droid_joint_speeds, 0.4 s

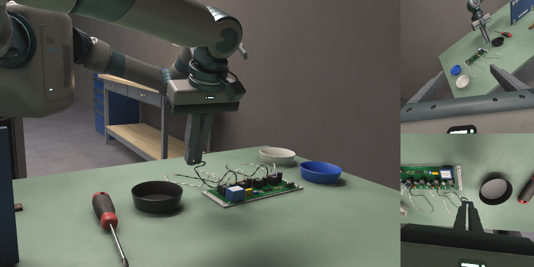R joints 114 59 -120 104 -59 72 -81, 544 -316 86, -13 35 -93, -91 -42 -3, 7. L joints 61 40 -31 116 -87 72 -28, 604 85 278, 29 -84 -47, -94 -15 -31, 128. Torso joints 643. Camera 579 -981 286, -3 97 -22, 100 4 4

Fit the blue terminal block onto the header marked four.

[0.12, -0.54, -0.15, 0.09, -0.54, -0.08, 0.57, 1.00, -0.01, 0.00, 0.00, 0.00, 0.00, 0.00, 0.00, 0.00, 0.003]
